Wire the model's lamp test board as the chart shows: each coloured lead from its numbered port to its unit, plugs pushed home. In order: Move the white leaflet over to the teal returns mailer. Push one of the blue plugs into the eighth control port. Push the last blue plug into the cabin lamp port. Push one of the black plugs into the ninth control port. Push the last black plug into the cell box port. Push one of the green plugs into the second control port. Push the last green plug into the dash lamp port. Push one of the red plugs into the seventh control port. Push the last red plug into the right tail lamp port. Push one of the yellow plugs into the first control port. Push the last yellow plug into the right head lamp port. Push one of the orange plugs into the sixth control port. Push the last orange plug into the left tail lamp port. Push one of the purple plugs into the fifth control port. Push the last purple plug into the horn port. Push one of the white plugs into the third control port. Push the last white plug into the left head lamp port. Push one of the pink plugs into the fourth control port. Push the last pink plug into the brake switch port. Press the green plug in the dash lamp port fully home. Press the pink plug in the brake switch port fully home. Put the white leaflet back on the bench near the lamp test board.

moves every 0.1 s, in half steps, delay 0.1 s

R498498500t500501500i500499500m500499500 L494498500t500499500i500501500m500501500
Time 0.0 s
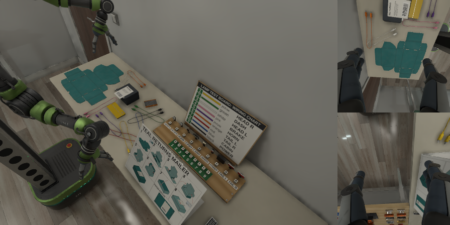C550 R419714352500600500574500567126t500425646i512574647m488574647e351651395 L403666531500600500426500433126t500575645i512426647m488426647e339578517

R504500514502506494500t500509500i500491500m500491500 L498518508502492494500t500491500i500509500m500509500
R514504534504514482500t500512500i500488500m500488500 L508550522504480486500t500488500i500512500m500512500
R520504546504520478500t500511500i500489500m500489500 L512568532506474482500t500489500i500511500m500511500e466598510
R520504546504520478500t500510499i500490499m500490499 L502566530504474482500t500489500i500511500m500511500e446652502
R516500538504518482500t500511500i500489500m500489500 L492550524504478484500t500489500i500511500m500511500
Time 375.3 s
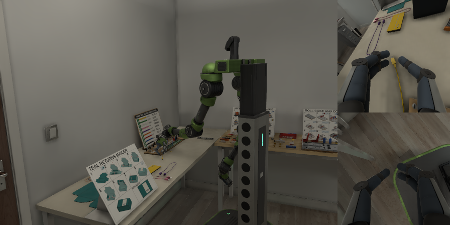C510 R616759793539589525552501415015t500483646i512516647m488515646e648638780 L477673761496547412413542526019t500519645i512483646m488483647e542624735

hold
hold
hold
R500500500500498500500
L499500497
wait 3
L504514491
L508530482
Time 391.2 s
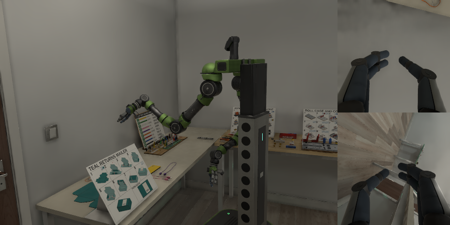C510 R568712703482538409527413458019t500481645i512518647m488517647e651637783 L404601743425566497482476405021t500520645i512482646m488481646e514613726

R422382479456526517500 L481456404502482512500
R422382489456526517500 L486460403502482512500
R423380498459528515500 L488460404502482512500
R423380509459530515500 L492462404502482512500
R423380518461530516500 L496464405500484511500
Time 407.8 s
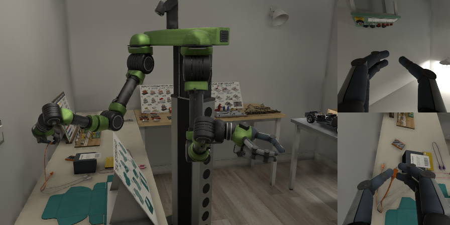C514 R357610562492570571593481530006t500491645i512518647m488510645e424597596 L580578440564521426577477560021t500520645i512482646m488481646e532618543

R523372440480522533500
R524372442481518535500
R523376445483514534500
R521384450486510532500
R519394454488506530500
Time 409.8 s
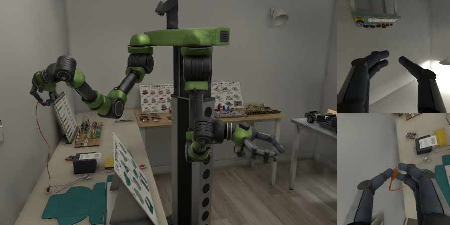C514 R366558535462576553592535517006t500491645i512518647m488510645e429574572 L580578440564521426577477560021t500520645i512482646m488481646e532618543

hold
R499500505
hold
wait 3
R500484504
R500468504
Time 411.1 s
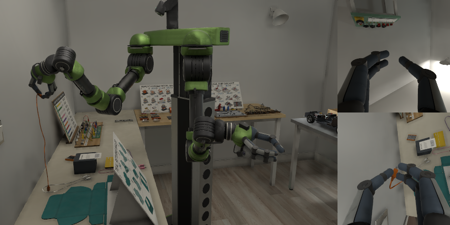C514 R365547535462576553592534518006t500491645i512518647m488510645e428568569 L580578440564521426577477560021t500520645i512482646m488481646e532618543

R500390504
R500398504
R500410504
R500438504
hold
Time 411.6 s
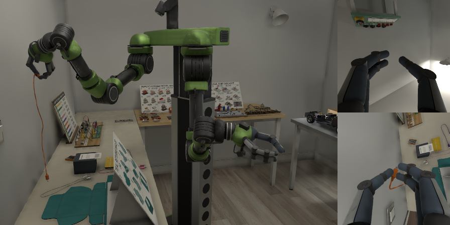C514 R366527535462576553592534517006t500491645i512518647m488510645e426553564 L580578440564521426577477560021t500520645i512482646m488481646e532618543

R500486504
hold
hold
hold
hold
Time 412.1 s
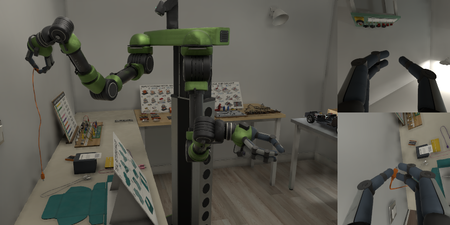C514 R365523535462576553592534517006t500491645i512518647m488510645e425550563 L580578440564521426577477560021t500520645i512482646m488481646e532618543

hold
hold
hold
hold
hold
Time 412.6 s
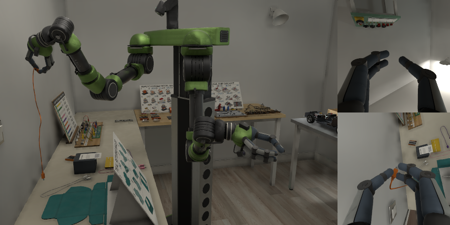C514 R366523535462576553592535518006t500491645i512518647m488510645e425550563 L580578440564521426577477560021t500520645i512482646m488481646e532618543

hold
hold
hold
hold
hold
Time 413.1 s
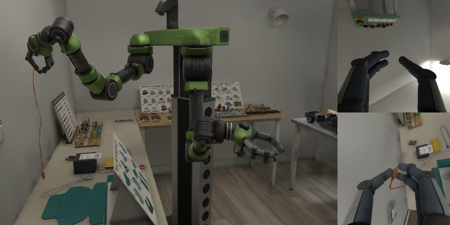C514 R366523535462576553592535518006t500491645i512518647m488510645e425550563 L580578440564521426577477560021t500520645i512482646m488481646e532618543

hold
hold
hold
hold
hold
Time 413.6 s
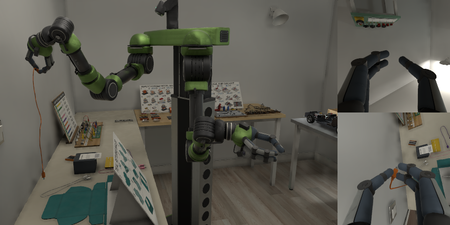C514 R365523535462576553592535518006t500491645i512518647m488510645e425550563 L580578440564521426577477560021t500520645i512482646m488481646e532618543

hold
hold
hold
hold
hold
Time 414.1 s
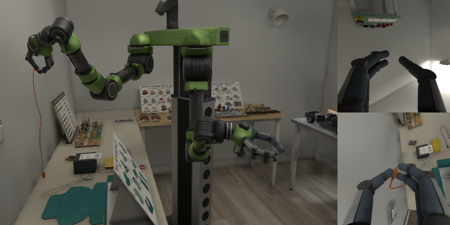C514 R365523535462576553592535518006t500491645i512518647m488510645e425550563 L580578440564521426577477560021t500520645i512482646m488481646e532618543

hold
hold
hold
hold
hold
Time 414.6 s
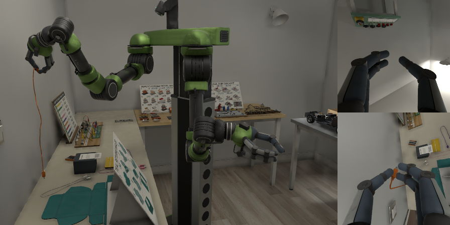C514 R365523535462576553592535518006t500491645i512518647m488510645e425550563 L580578440564521426577477560021t500520645i512482646m488481646e532618543

hold
R500498507500502500500
R502496511
R502494520502504499500
R506492529502504499500
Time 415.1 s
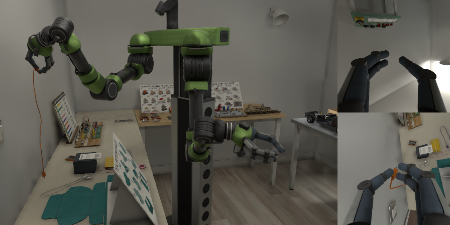C514 R365523536462576553592534517006t500491645i512518647m488510645e425550563 L580578440564521426577477560021t500520645i512482646m488481646e532618543

R507490540503506498500
R508490549504506500500
R510488559506508499500
R511488570506510499500
R514488582508514498500
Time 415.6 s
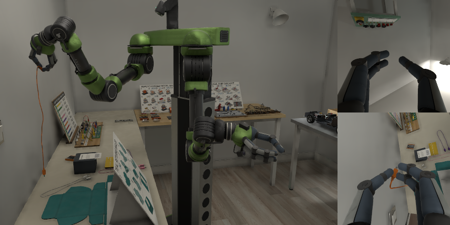C514 R367521542464575556593534515006t500491645i512518647m488510645e424552564 L580578440564521426577477560021t500520645i512482646m488481646e532618543

R515488591510516497500
R517490604510516497500
R518490613511518496500
R521492622511520496500
R522494631513522495500
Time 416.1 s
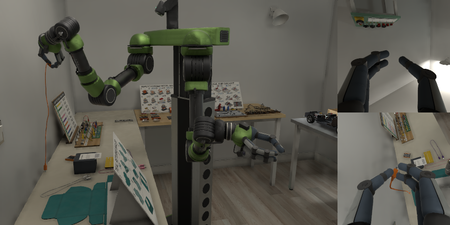C514 R370519560471572563595531508006t500491645i512518647m488510645e422558567 L580578440564521426577477560021t500520645i512482646m488481646e532618543

R522494636513522495500
R523494640514522496500
R524494642514522496500
R524496642516522495500
R524494642516522495500
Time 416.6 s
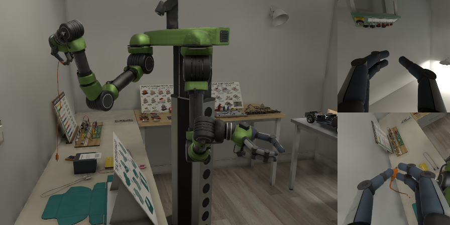C514 R374518586483567572596529496006t500491645i512518647m488510645e417565573 L580578440564521426577477560021t500520645i512482646m488481646e532618543

R524496642516524495500
R524494642515524494500
R524496642513524495500
R524494642513522495500
R523496640514522496500
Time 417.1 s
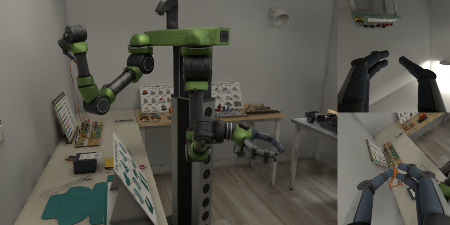C514 R379517613497560580595526485006t500491645i512518647m488510645e410572582 L580578440564521426577477560021t500520645i512482646m488481646e532618543

R521496634514522496500
R520498628514520496500
R518504617511518496500
R518514608511516496500
R517532595510514497500
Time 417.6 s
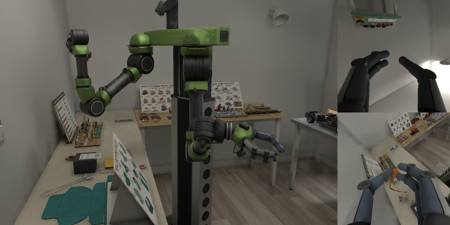C514 R383516639510553585593526474006t500491645i512518647m488510645e401577594 L580578440564521426577477560021t500520645i512482646m488481646e532618543

R515550584510514497500
R513570573508512498500
R512584563506510499500
R510596552504508500500
R507604543
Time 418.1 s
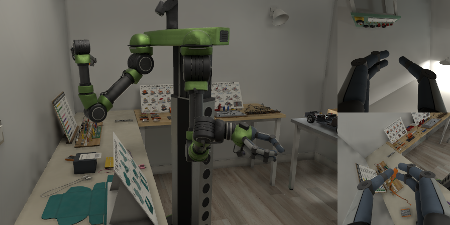C514 R385526655519547586591525467006t500491645i512518647m488510645e402589608 L579578440564521426577477560021t500520645i512482646m488481646e532618543

R507608531502504499500
R504610523
R505606520
R504602523
R506592534
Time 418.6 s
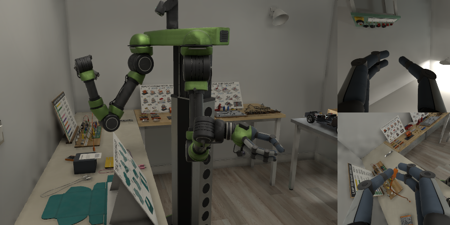C514 R386547661521545587590525465006t500491645i512518647m488510645e417607622 L579578440564521426577477560021t500520645i512482646m488481646e532618543

R506580541
R506560541
R506542534
R504524523
hold
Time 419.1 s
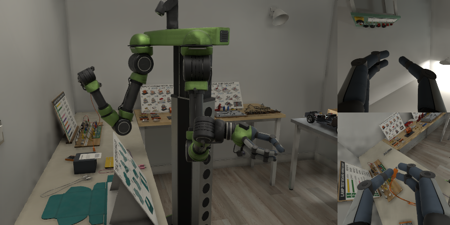C514 R387562668521546586590525465006t500491645i512518647m488510645e431615633 L579578440564521426577477560021t500520645i512482646m488481646e532618543

hold
hold
R501500502
hold
hold
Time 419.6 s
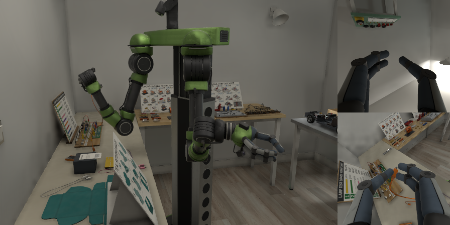C514 R387564669521546586590525465006t500491645i512518647m488510645e432616635 L579578440564521426577477560021t500520645i512482646m488481646e532618543

hold
hold
R502500499
hold
hold
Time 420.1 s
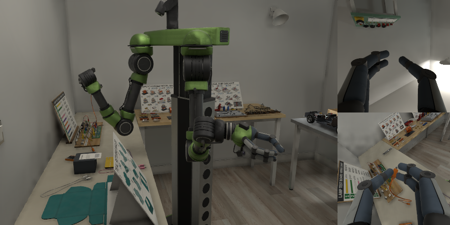C514 R387564669521546586590525465006t500491645i512518647m488510645e432616634 L579578440564521426577477560021t500520645i512482646m488481646e532618543

hold
hold
hold
hold
hold
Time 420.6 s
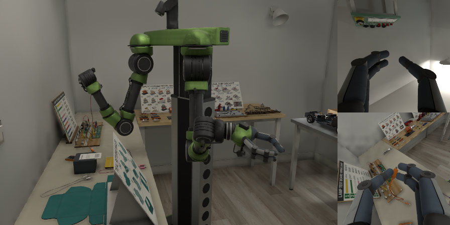C514 R387564668521546586590525465006t500491645i512518647m488510645e432616634 L579578440564521426577477560021t500520645i512482646m488481646e532618543

hold
hold
hold
hold
hold
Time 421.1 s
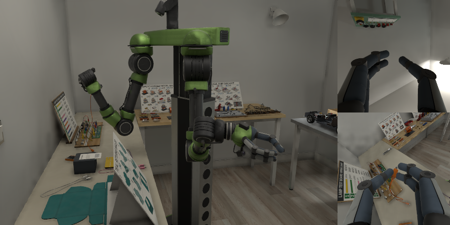C514 R387564668521546586590525465006t500491645i512518647m488510645e432616634 L579578440564521426577477560021t500520645i512482646m488481646e532618543

hold
hold
hold
R498530478491496505500
R497560453481490511500
R498586429472486516500
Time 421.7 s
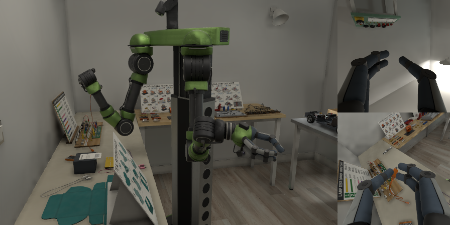C514 R387565667520547586590526465006t500491645i512518647m488510645e433616634 L579578440564521426577477560021t500520645i512482646m488481646e532618543

R499596419469484518500
R499600417468484521500
R498602415467486522500
R498602418466486525500
R498602418464488526500
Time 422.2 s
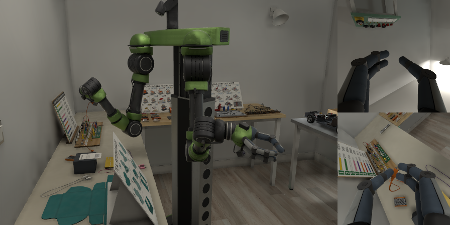C514 R386585651504565576590531469006t500491645i512518647m488510645e444619637 L580578440564521426577477560021t500520645i512482646m488481646e532618543

R499602419464488526500
R500602418463490524500
R500602418462490522500
R500602418459490522500
R498602418457490518500
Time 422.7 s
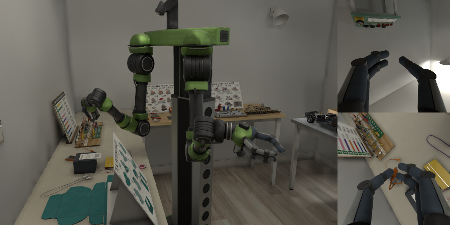C514 R385605634486580558586538468006t500491645i512518647m488510645e455620643 L580578440564521426577477560021t500520645i512482646m488481646e532618543

R497596420457492514500
R497570441467494508500
R498540466
hold
R501504497496500500500
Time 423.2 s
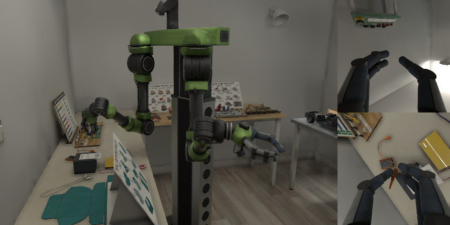C514 R385620621477589539585538463006t500491645i512518647m488510645e461621649 L580578440564521426577477560021t500520645i512482646m488481646e532618543

hold
hold
hold
B499499500
B496496498
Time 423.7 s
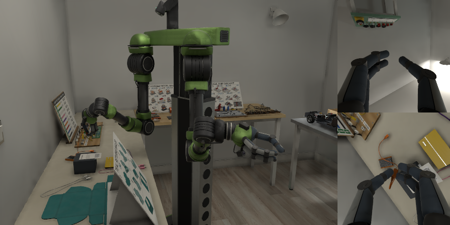C514 R385621620477590538585537463006t500491645i512518647m488510645e461621649 L580578440564521426577477560021t500520645i512482646m488481646e532618543

B490491496
B483485493
B476478491
B469472489
B463467487
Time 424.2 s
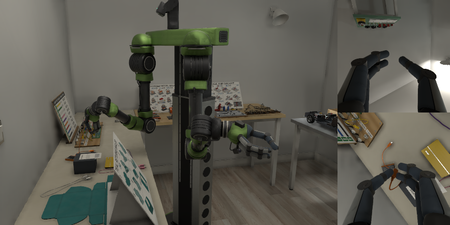C514 R386621633478590538584537461006t500491645i512518647m488510645e463621659 L577579449562521425578477558021t500520645i512482646m488481646e531618551

B459464484
B455460482
B451457481
B447454481
B445452480
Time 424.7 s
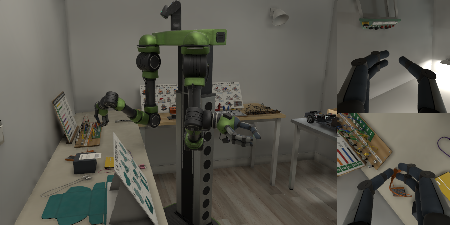C514 R392621670481590540582537456006t500491645i512518647m488510645e469621690 L571578475558521421581477553021t500520645i512482646m488481646e532618578

B444450479
B444450478
B444451479
B446453480
B448455481
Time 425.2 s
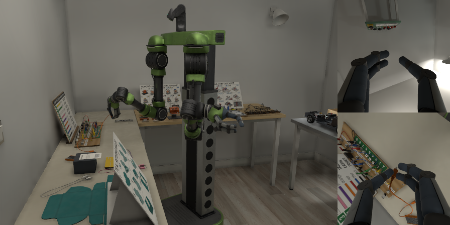C514 R402621717484590541578537450006t500491645i512518647m488510645e480621730 L566578509552521417585477547021t500520645i512482646m488481646e534618614

R503498501 B451457481
B455460483
B460464485
B466469487
B471475489
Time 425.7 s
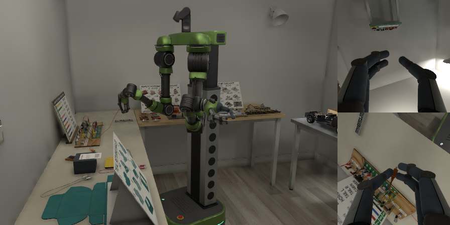C514 R413621755486590541575537445006t500491645i512518647m488510645e492621764 L564578537546521414588477542021t500520645i512482646m488481646e539618645

B478480491
B484486494
B491492496
hold
hold
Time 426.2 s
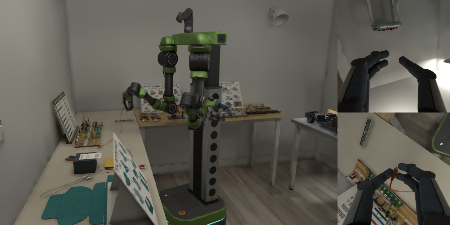C514 R418621769487590542574537443006t500491645i512518647m488510645e498621778 L564578548544521413589477540021t500520645i512482646m488481646e542618658

hold
hold
hold
hold
hold
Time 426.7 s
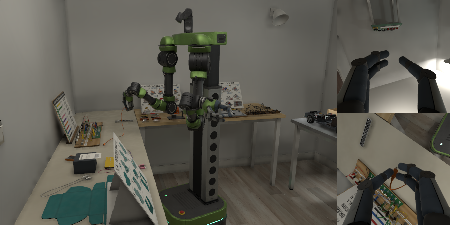C514 R418621769487590542574537443006t500491645i512518647m488510645e498621778 L564578547544521413589477540021t500520645i512482646m488481646e542618658

hold
hold
hold
hold
hold
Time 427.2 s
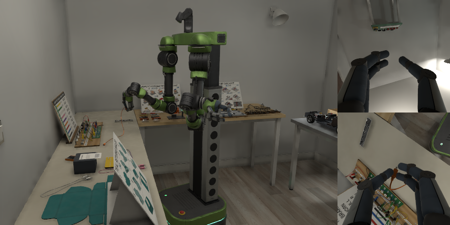C514 R418621768487590542574537443006t500491645i512518647m488510645e498621778 L564578547544521413589477540021t500520645i512482646m488481646e542618658

hold
hold
hold
hold
hold
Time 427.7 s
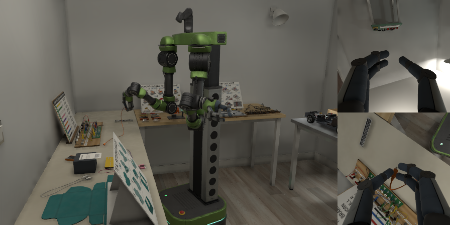C514 R418621769487590542574537443006t500491645i512518647m488510645e499621778 L564578547544521413589477540021t500520645i512482646m488481646e542618658

hold
hold
hold
hold
hold
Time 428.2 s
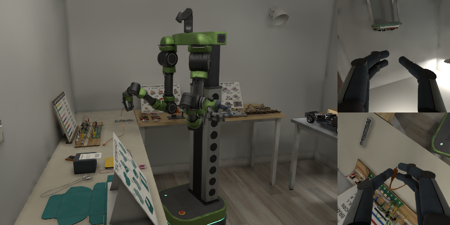C514 R418621769487590542574537443006t500491645i512518647m488510645e499621778 L564578547544521413589477540021t500520645i512482646m488481646e542618658

hold
hold
hold
hold
hold
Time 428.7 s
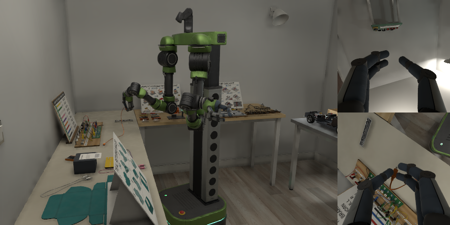C514 R418621769487590542574537443006t500491645i512518647m488510645e499621778 L564578547544521413589477540021t500520645i512482646m488481646e542618658

hold
hold
hold
hold
hold
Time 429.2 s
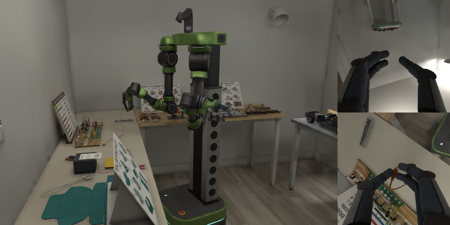C514 R418621769487590542574537443006t500491645i512518647m488510645e499621778 L564578547544521413589477540021t500520645i512482646m488481646e542618658

hold
hold
hold
hold
hold
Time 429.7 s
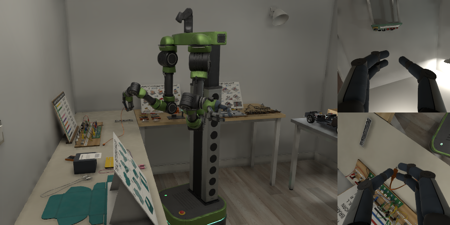C514 R418621769487590542574537443006t500491645i512518647m488510645e499621778 L564578547544521413589477540021t500520645i512482646m488481646e542618658

hold
hold
hold
hold
hold
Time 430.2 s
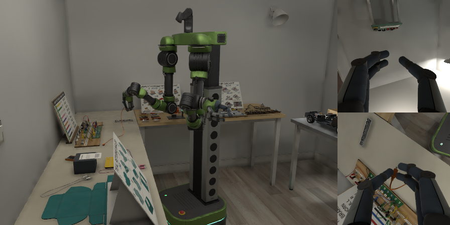C514 R418621769487590542574537443006t500491645i512518647m488510645e499621778 L564578547544521413589477540021t500520645i512482646m488481646e542618658

hold
hold
R462512499491508508500
R424526497482516513500
R389538494476524519500
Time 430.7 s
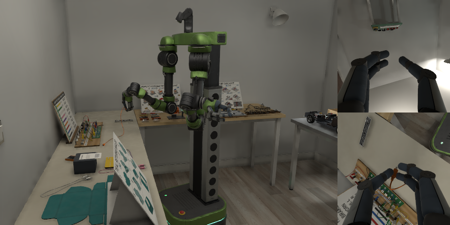C514 R415621768486590541572537441006t500491645i512518647m488510645e498621778 L564578547544521413589477540021t500520645i512482646m488481646e542618658

R376544495476528522500
R372544497475530524500
R372542500476528526500
R372538500479528527500
R370532501480526528500
